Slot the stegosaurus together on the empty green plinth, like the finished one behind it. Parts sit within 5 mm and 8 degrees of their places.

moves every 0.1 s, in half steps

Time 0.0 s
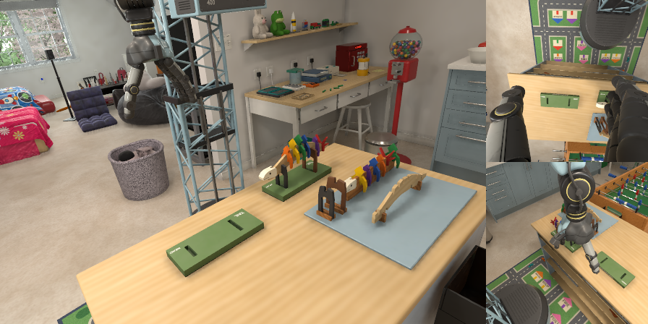C526 R438548460500600500575501566152t500408676i530590678m500590678r470590678e436373504

R500502500
Ri500503499r500503499
Ri500513494r500513494
Ri500520490r500520490
Ri500527483r500527483
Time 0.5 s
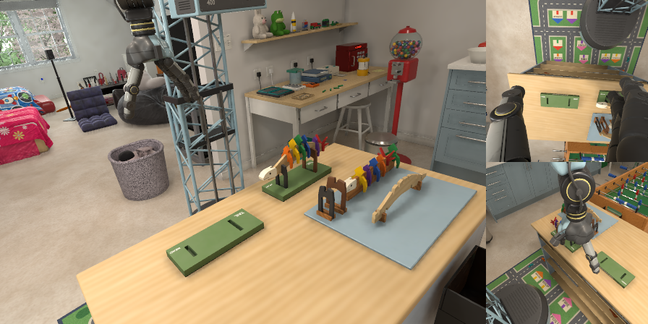C526 R438548460500600500575501566152t500408676i530606671m500590678r470606671e436373504

Ri500521485r500521485
Ri500514489r500514489
Ri500507494r500507494
hold
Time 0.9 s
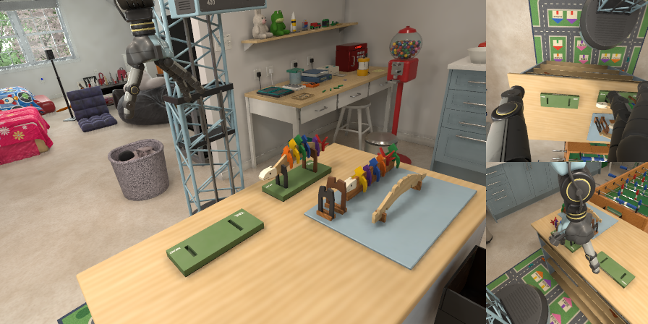C526 R438548460500600500575500566152t500407676i530624657m500590678r470624657e436373504

hold
R508504501t500504500m500497500
R522508503t500507500m500493500
R546516504500502500500t500510500m500490500
R570522508500504500500t500510499m500490499
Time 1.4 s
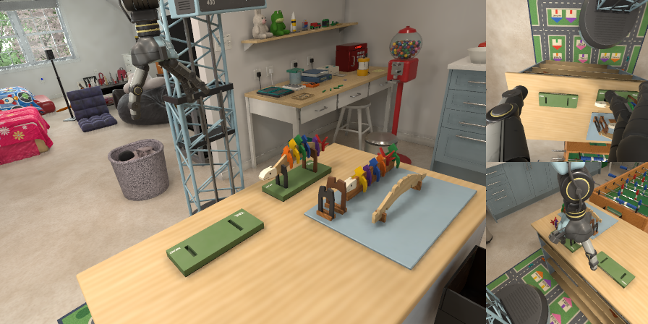C526 R443550461500600499576500565145t500414676i530625657m500582679r470625657e440374502

R590528509500508500500t500510499m500490499
R600530508500514500500t500508500m500490500
R604532509500518500500t500506500m500490500
R604534511500522500500t500506500m500490500
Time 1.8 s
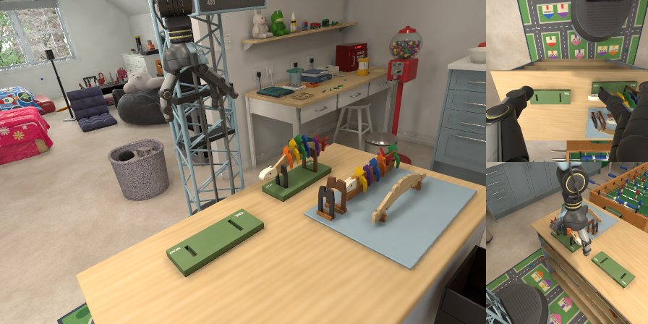C526 R463556462500600500582500558121t500425676i530625657m500570678r470625657e457377496

R604532511500524500500t500507500m500489500
R604532511500528500500t500508500m500489500
R604532510500530500500t500508499m500489500
R604532509500532498500t500508500m500489500
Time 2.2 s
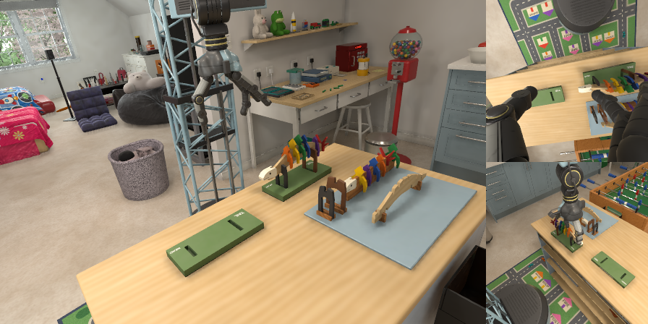C526 R486563465500600500592500540100t500433676i530625657m500556678r470625657e478382493

R602532508500536498500t500508500m500488500
R598532510498536498500t500509500m500488500
R598532510498536498500t500510500m500495500
R596530509500536498500t500510500m500495500
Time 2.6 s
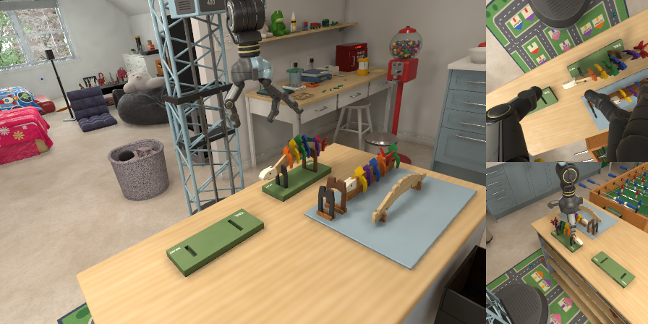C526 R507569466501600499599499513078t500442676i530625657m500543678r470625657e497389493

R594528509500536500500t500509500m500496500
R592528507500536500500t500509500
R592530509500536498500t500510500
R592530509498536498500t500503499i500499501m500493499r500499501e581526528
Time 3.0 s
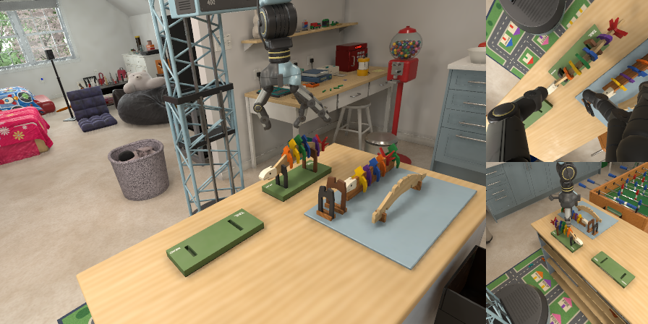C526 R528575468501600499599498485064t500453676i530625657m500540678r470625657e515395496

R592528509498536498500t500512498i500494505m500479495r500494505
R595530511500536500500t500502500i500501500m500501500r500501500
R598530510500536500500t500502500
R600532508498536498500t500499501
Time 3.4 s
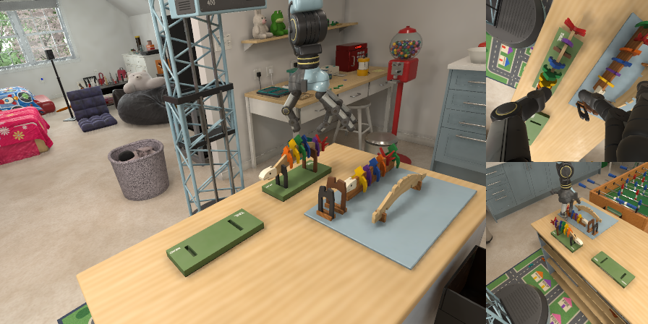C526 R548581471502600499591498459053t500459675i530624658m500535677r470624658e534403504

R602532508498534498500i500501499r500501499
R602534508498532498500
R604534509498530498500
R604532508498528500500
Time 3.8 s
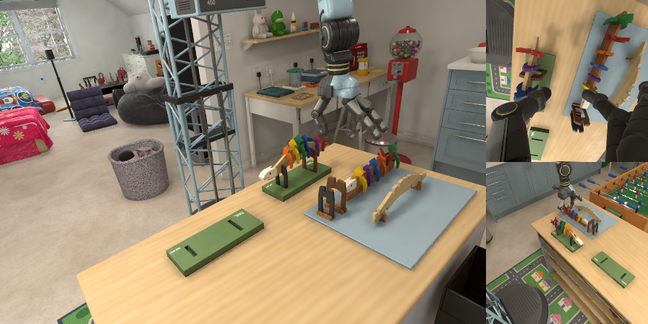C526 R570588472502600498578497437058t500458676i530624657m500539678r470624657e551413514

R604532511500524500500e577550567
R604534511498520498500e570554564
R600534510498514498500e559556557
R594536507498510500500e548558549
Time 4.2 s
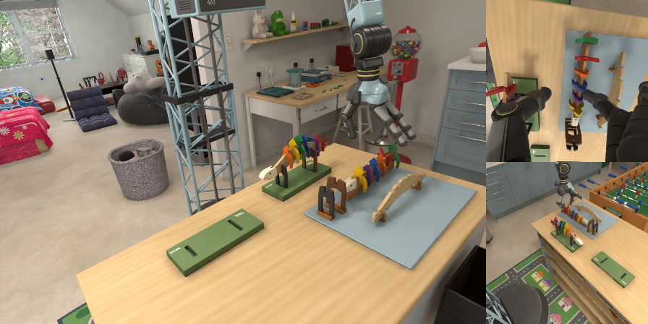C526 R593594475502600498567497426058t500458676i530624657m500539678r470624657e567426528

R580538505498506500500e535556537
R562538505498504498500e526550528
R540532504e514538512
R520526501
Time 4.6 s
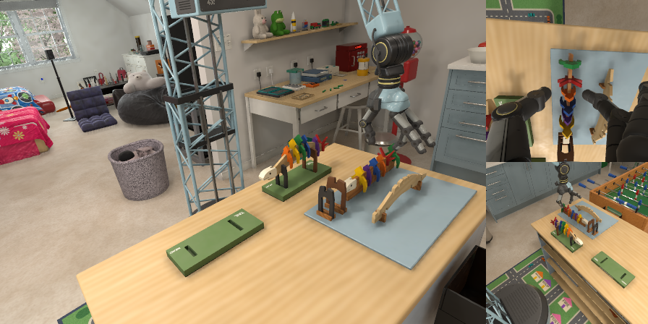C526 R607602476502600497564496424058t500458676i530624657m500539678r470624657e573438534

R506516501
hold
hold
R498502500500500500500
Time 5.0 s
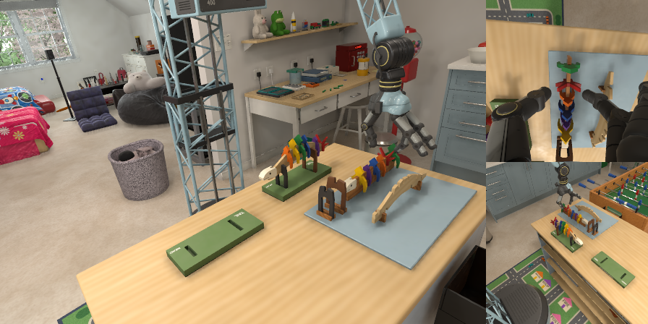C526 R608604476503600497564496424058t500458676i530624657m500539678r470624657e573440534

hold
hold
R500502498
R502504498
R508510499
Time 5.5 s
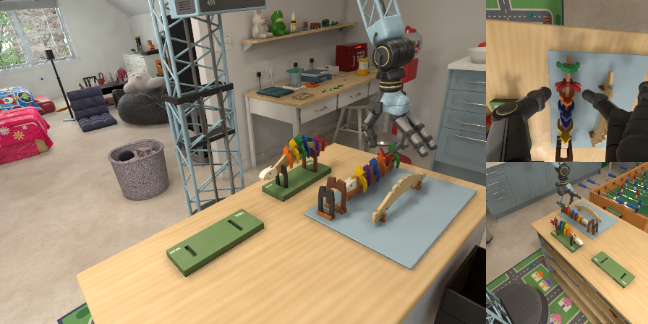C526 R608604476503600497564496424058t500458676i530624657m500539678r470624657e573440534

R512516500500498500500t500502500m500498500
R508520499t500503500m500496500
R502520500t500510498i500495504m500486497r500495504
R500514500t500501500i500501500m500499500r500501500
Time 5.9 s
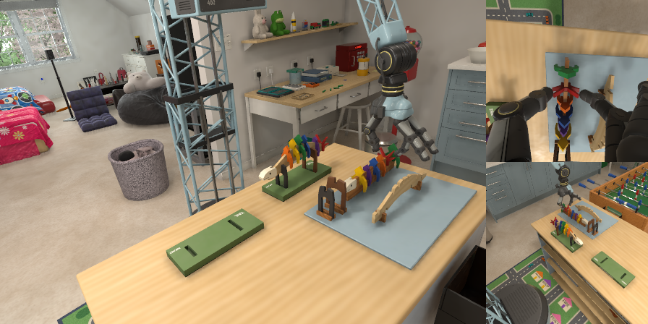C526 R609608476502600497565496424045t500463675i530622659m500531676r470622659e574444534

Rt500499500
hold
Rt500502500m500498501
Rt500506500m500495500
